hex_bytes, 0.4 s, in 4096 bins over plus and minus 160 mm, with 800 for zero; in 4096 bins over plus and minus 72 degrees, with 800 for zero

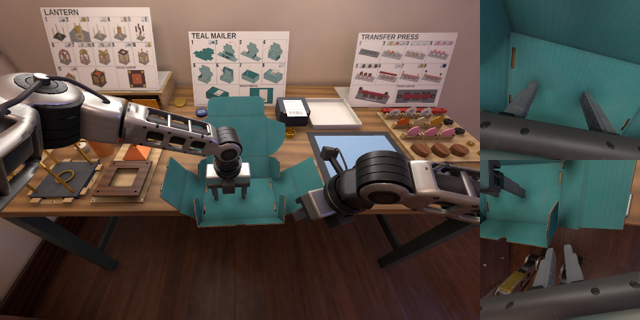R 144 417 211, -27 94 21, 92 18 35, 15. L -30 502 314, 0 100 1, 100 0 5, 69. Base. Head 3 48. Camera 1337, 0 74 67, 100 0 0

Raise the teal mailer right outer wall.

B1E8007C07D26D04356398008008008008008005EC800800800800800
